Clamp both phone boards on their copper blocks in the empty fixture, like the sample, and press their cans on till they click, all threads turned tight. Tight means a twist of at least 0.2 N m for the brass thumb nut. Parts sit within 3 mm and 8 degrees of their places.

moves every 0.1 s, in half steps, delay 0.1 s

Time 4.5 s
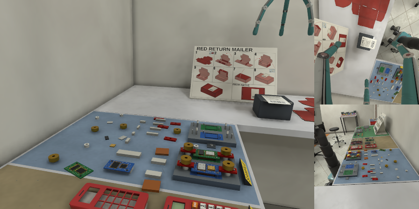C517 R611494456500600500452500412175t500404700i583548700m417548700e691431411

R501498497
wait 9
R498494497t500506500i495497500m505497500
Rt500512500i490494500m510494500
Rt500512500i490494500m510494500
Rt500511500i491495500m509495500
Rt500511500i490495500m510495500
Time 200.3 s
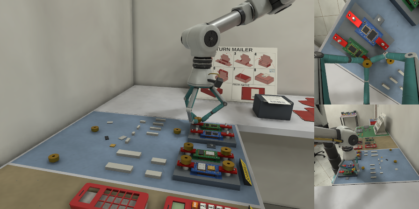C517 R533573418501600500400501506019t500485666i515509667m487507666e603463457

hold
Rt500504499m507499497
R502498498500504502500
R502498498500522502500
R502498498500548500500t500503499i492495495m506499498
R501498496500580500500t500502499i493495496m505499498
R501498496500608500500i493496496
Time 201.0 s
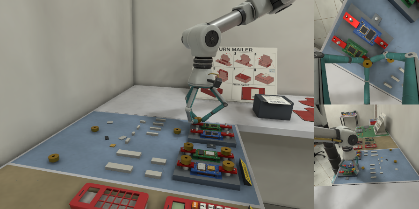C517 R533573418500600500402500521019t500485667i516508667m488509666e604462456

R501498496500624500500m504498498
R501498496500632500500i492497496
R501498496500634500500t500503499
R501498496500634500500
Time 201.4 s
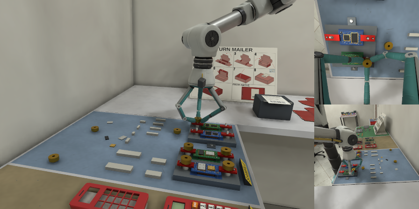C517 R533573417500600500431500573019t500485667i516508667m487508666e604463456

R501498496500634500500i491497495m505498498
R499500496500634500500
R499500496500634498500
R500498498500634498500
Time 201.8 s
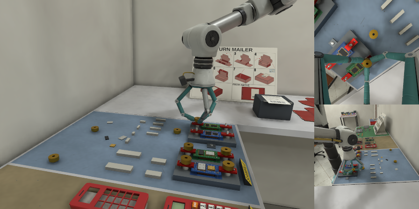C517 R533573417500600500501500600019t500485667i515508666m487508666e604463456

R500498498500636500500
R500498498502636500500
R500498498502634500500
R500498498500634500500
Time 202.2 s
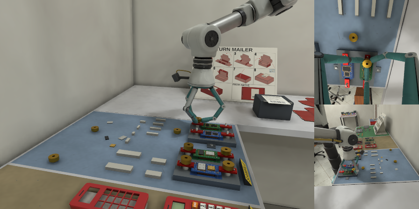C517 R533573417500600500577500564019t500485667i515508666m487508666e604465456

R500498500500634500500
R500498500500634500500
R502498500500634498500
R502498500500634498500
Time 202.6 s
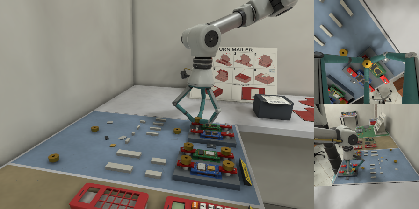C517 R533573417500600500600500503019t500485667i515508666m487508667e604465456

R502500500500636500500
R502500500500636500500
R502498500500634500500
R502498500500634498500t500504498i493497497m505497498
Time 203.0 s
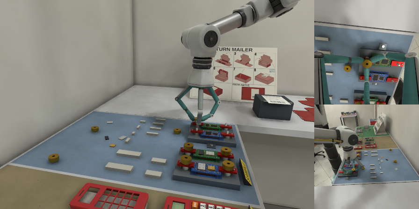C517 R533573417500600500574500432019t500485667i515509666m487508667e605466456

R502498500500634498500
R502498500500634498500
R504498499500634500500
R503498497500634500500e502492502
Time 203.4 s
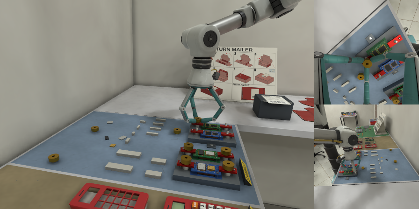C517 R533573418500600500506500400019t500485667i515509666m487508667e605466456

R503498497500626500500
R503498497500610500500
R503498497500576500500
hold
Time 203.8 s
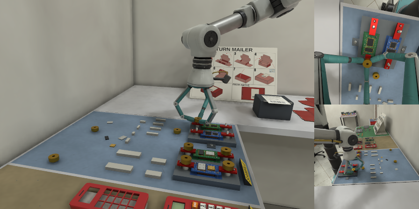C517 R533573418500600500439500421019t500485667i515509666m486508667e605466456

hold
hold
hold
R502498498500500500500
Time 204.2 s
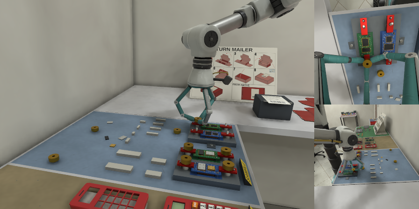C517 R533573418500600500426500433019t500485667i515509666m486508667e606466456

R502498498500498500500t500501500i496498499m503499499
R502498498500492500500t500500501i499500500m501500500
R502498498500466500500t500499500i501500500m499500500
R501498496500424500500t500498500i501501500m499501500
R501496496500386500500t500497499i502501499m498501500
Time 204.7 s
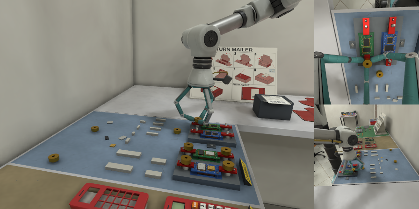C517 R533573418500600500438500421022t500484667i516510667m485508667e605466456

R501494496500364500500t500497500i502501500m498502500
R501494496500358502500t500497500i503501500m498502500
R499494496500356502500i501500500
R499496496500356502500t500498500m499501500
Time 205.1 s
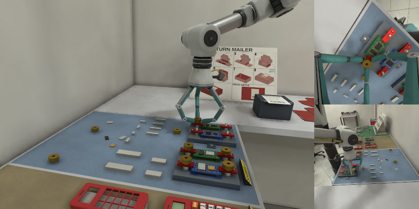C517 R533573418500600500512500401028t500480667i519511667m482510667e605466456

R501496496500356500500i500499500
R502498498500356500500
R502498498500354500500
R502498498500354502500
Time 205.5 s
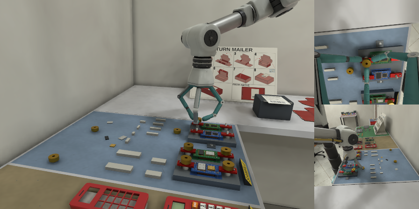C517 R533573417500600500574500433029t500479667i519511667m482511667e605465456

R501496496500354502500
R503496495500356502500
R501498496500356500500
R502498498500356500500
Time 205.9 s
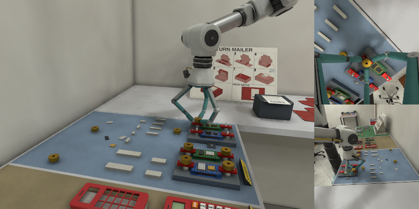C517 R533573417500600500600500510029t500479667i519510667m482511667e605465456

R502498498500356500500
R502498498500356500500
R503498497500356500500
R502498498500354500500
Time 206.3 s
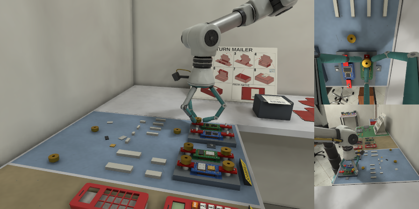C517 R533573417500600500552500585029t500479667i519510667m482511667e604464456

R502496498498354502500
R502496498498354502500
R502498498500356500500
R502498498500356500500
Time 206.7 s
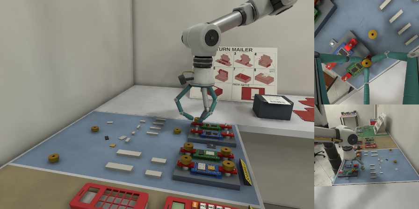C517 R533573417500600500482500598029t500479667i519510667m482511667e604464456

R502498498500356500500
R502498498500356500500
R502498498500356500500
R502498498500370500500t500504500i496498500m504497500
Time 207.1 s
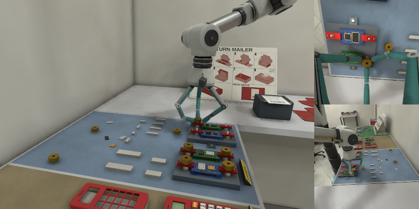C517 R533573417500600500416500554029t500479667i519510667m482511667e604463456

R502498498500396500500
R502498498500444500500t500504500m504498500
R502496498500498500500t500501500
R502496498500550500500t500502499i496498498m504498498
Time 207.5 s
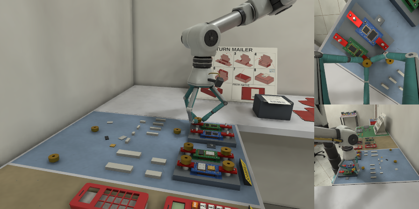C517 R533573418500600500400500505022t500483667i516509667m485508668e604463456

R502498498500592500500t500504497i494496496m506497496
R501498496500618500500
R501498496500632500500t500506498i492496497m506496497e500494500
R501496496500636500500
